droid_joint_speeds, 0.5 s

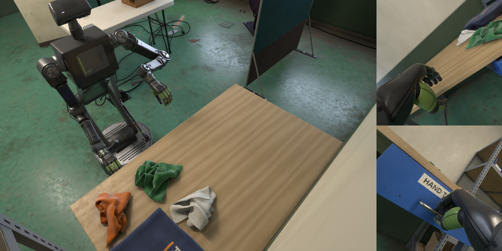R joints 0 -4 10 72 -27 22 21, 544 -224 680, 81 -1 -59, 59 0 81, 3, tips 15 40 124, 22 57 125, 3 59 125, -12 60 122, -28 55 109. L joints 25 46 -42 134 0 -77 58, 473 183 901, 44 1 -90, -90 1 -44, 48, tips 15 -15 124, 21 -78 125, 4 -78 125, -13 -79 122, -28 -81 109. Torso joints 384. Base. Camera 1334 -364 1849, -50 42 -76, 68 73 -5

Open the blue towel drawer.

[-0.19, -0.01, -0.02, 0.19, 0.01, 0.00, 0.01, 1.00, 0.000, 0.000, 0.000, 0.000, 0.000, 0.000, 0.000, 0.000, 0.000, 0.000, 0.000, 0.000, 0.000, 0.000, 0.000, 0.00, 0.00, 0.00, 0.00, 0.00, 0.00, 0.00, 0.50, 0.000, 0.000, 0.000, 0.000, 0.000, 0.000, 0.000, 0.000, 0.000, 0.000, 0.000, 0.000, 0.000, 0.000, 0.000, 0.000, 0.000, 0.000, 0.000]
